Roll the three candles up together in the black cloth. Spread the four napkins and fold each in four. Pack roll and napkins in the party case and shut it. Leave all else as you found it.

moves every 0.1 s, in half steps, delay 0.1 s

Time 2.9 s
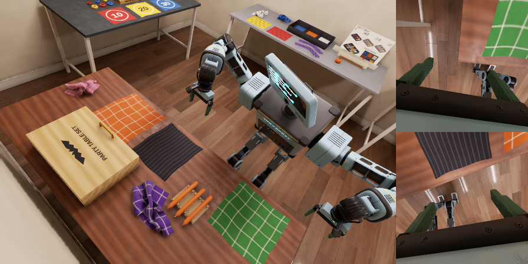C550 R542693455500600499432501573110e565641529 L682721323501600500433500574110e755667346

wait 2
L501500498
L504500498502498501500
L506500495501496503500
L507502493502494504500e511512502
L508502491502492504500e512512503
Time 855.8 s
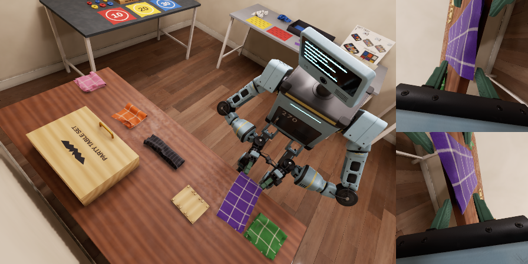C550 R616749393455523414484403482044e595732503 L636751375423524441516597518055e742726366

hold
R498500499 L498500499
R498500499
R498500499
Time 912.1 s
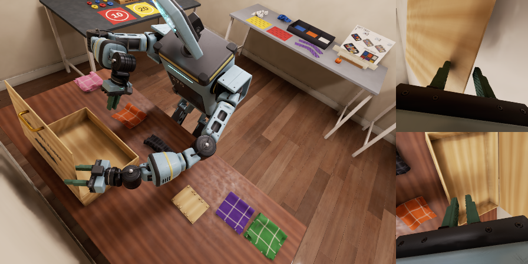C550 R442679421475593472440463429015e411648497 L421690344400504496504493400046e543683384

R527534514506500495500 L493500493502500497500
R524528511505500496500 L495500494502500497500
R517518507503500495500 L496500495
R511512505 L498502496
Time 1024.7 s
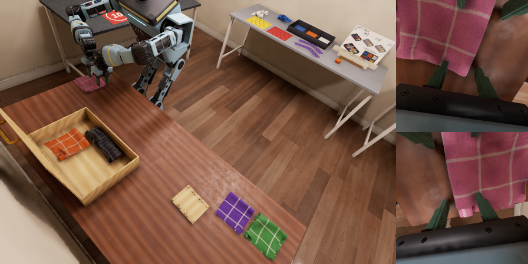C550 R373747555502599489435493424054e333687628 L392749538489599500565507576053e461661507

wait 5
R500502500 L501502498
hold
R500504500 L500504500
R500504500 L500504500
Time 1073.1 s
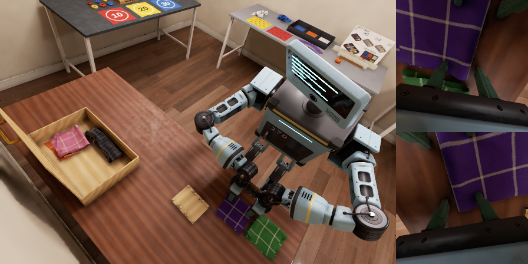C550 R597748361502599489435493424054e548691429 L617750345489599500564507576054e682660309

L500504500
R502504501 L500504500
R500504500 L500504500
R500500500 L500500500
hold
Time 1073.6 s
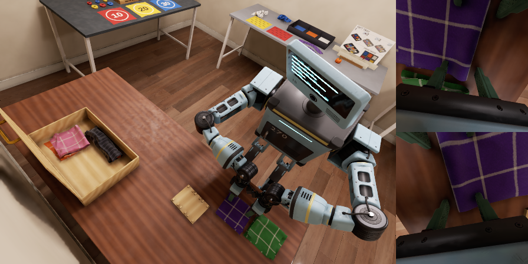C550 R597748362502599489435493424054e548692429 L617750345489599500565507576053e682660309

hold
hold
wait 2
R500500500500500500497 L500500500500500500497
R498500499500498500497
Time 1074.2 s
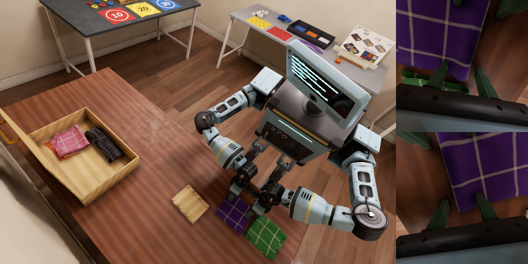C550 R597748362502599489435493424052e548692429 L617750345489599500564507576051e682660309

R499500497500498500497 L499500497502500501497
R498500496500500500497 L498500496
R498500496500500500497 L498500496500500500497
R497500498500500500497 L495500497
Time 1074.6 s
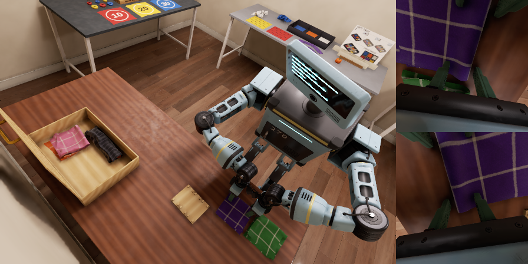C550 R597748361502599489436493424046e548692428 L616750344489599501564507576045e682660309

R497500498500500500497 L495500497500500500497
R498500496500500500497 L497500498
R498500496500500500497 L498500496500500500497
R498500496500500500497 L498500496
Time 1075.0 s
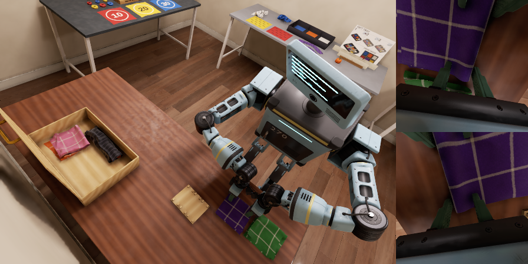C550 R596748360502599489436493423040e548691428 L616750343489599501564507576039e682660309

R495500497500500500497 L497500498500500500497
R495500497500500500497 L497500498
R497500498500500500497 L497500498500500500497
R498500496500500500497 L498502496
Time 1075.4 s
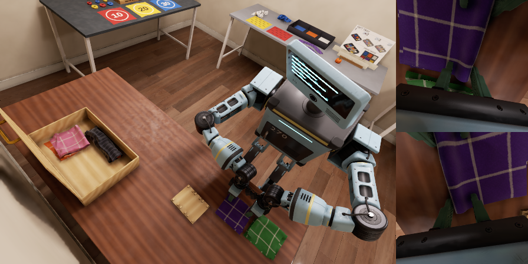C550 R595748360502599489436493423034e548691428 L615750343489599501564507576033e682660309

R498502496500500500497 L498502496500500500497
R498504496500500500497 L498500496
R498504496500500500497 L497500498500500500497
R498504496500500500497 L497502498
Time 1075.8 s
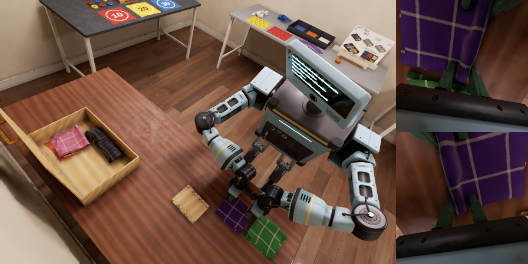C550 R595749359502599489436493423029e549691428 L615750342489599500564507576027e682660309

R496504495500502500497 L498502496500500500497
R496504495498502499497 L496502495
R496502495497500501497 L496502495500500500497
R495502497499500502497 L497500498
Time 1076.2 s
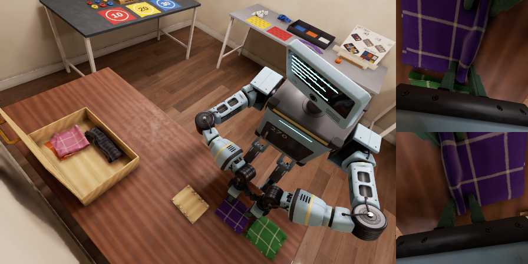C550 R595749358503599489436493424024e549691428 L614750341489599500564507576022e681661309

R495504497500500500497 L498500496500500500497
R495504497500500500497 L496502495
R495502497500500500497 L498502496500500500497
R497502498500500500497
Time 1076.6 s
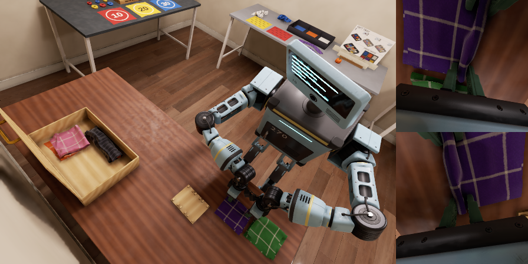C550 R594749358502599489436493424019e549691428 L613750341489599500565507576017e681661309

R498502499500500500497 L498502499500500500497
R500502500500500500497
R500502500500500500497 L500502500500500500497
hold
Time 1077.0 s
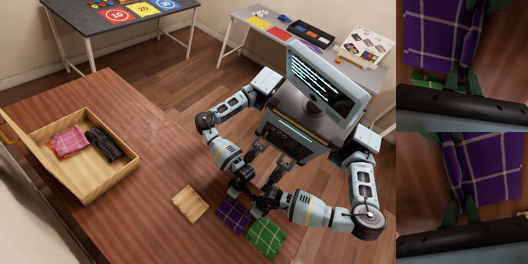C550 R594749357502599489436493424015e549691428 L613750341489599500565507576013e681661309

R500502500500500500492 L501502498500500500493
R500502500500500500492 L501502498500500500493
R500504500500500500493
R500504500500500500493
R500502500500500500493
L498502499500500500490
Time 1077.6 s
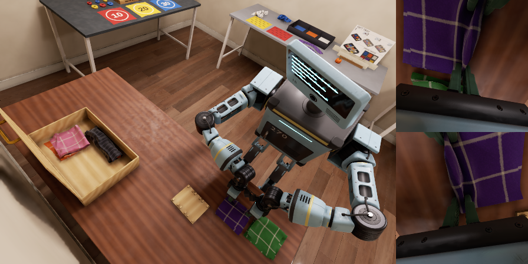C550 R594749357502599489436493424013e549691428 L613750341489599500565507576005e681661309

hold
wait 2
R498500499 L500498500
R498496499 L498494499
R497488498499500502500 L498486496499500502500
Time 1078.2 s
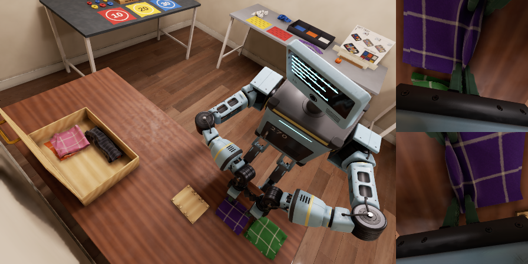C550 R594749357502599489436493424012e549691428 L613750341489599500565507576004e681661309

R495480497498500503500 L496480495497500501500
R493474496498500503500 L496476495496500502500
R493472493498500503500 L493474496496500502500
R492470490496500502500 L493470493496500502500
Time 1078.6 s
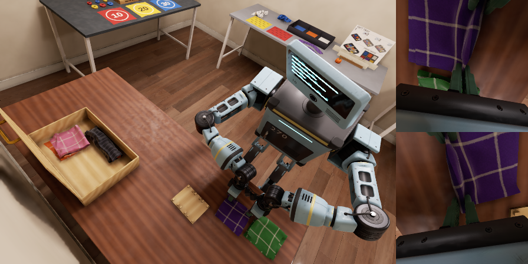C550 R592744357500599487436490424012e548689427 L613745340487599498564510576004e682658309

R492470490495500504500 L492470490495500504500
R490472490 L492472490
R491472489498500503500 L491472489497500505500
R492472487495500504500 L489472488495500504500e502480501
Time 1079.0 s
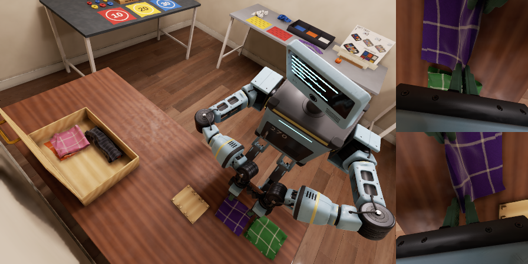C550 R591738355498599485436487424012e547686427 L611740338485599496564513576004e683655309

R491472489495500504500 L491472489495500504500e501476503
R490472490495502504500 L490472490496500502500
R489472488495502504500 L491472489498500503500
R492478490498500503500 L492478490498500503500
